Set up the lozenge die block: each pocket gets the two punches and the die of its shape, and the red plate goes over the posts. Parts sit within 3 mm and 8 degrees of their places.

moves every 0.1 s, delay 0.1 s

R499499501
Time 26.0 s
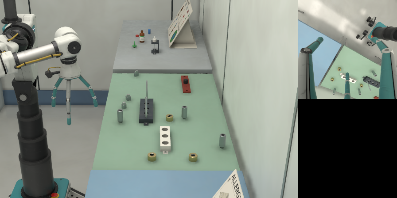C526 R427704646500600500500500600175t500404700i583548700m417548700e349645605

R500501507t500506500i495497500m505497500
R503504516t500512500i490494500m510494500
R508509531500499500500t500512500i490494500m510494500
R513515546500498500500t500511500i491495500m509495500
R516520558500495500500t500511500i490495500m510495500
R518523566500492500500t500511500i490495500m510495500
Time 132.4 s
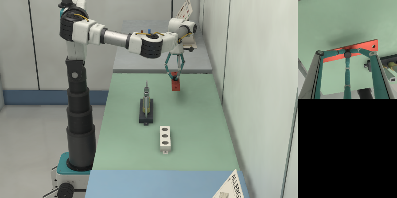C526 R536746823501600501429501430019t500486698i513508699m485509699e502672743

R465475440
R464475440
R463476442
R460476443
R458476445
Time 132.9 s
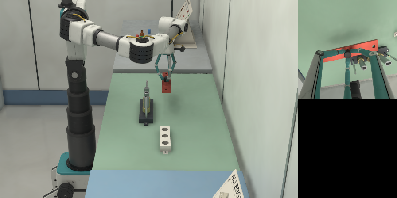C526 R522737798501600501429501430019t500486698i513508699m485509699e491667718

R455476450499501501500
R453478456
R454482464
R459488471
R468495479
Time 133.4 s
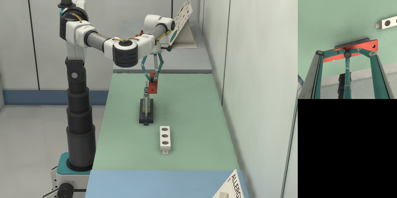C526 R503729778501600500428501430019t500486698i513508699m485509699e473663695

R478502487i467482484m535479482
R487505494
hold
hold
hold
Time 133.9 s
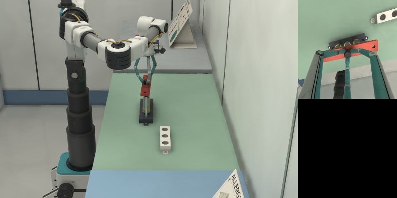C526 R498730774500600500428500430019t500486698i513509699m485509699e469664692

hold
R499498501
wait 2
R499498501499498500500
R500499502499496501500
R501501502499495502500
R501503502
R500504501
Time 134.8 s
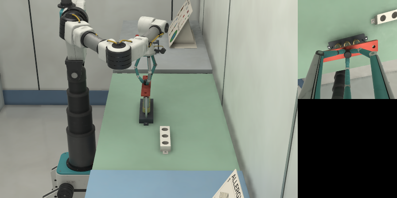C526 R498731775498600499431498428019t500486698i513509699m485509699e470664693

R499505501
R499505501
R499505502
R499505502
R499505502
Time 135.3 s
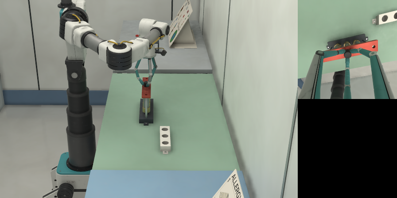C526 R498734775498600499432498427019t500486698i513509699m485509699e470665693

R499505501
R499505501
R499505501t500523491i467482483m536480481
R499505501
R499505501
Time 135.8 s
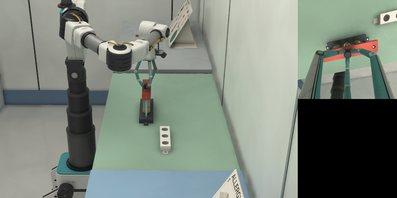C526 R498736775498600499432498427019t500486698i513509699m485509699e470667693

R498505501
R498504501
hold
hold
Rt499522492m535481482
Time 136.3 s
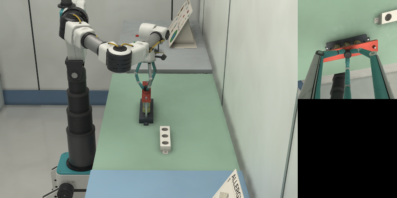C526 R498739775498600499431498427019t500486698i513509699m485509699e469667693

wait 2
Rt500511496i482491493m519490492
Rt500500499i500500501m500500501
R499496501t500499500i501500500m499500500
R499494501t500499500i501501500m499501500
R499488501t500499500i501501499m499501499
R499482501t500498500i502501500m498501500
R499472501t500490501i508504500m493504500
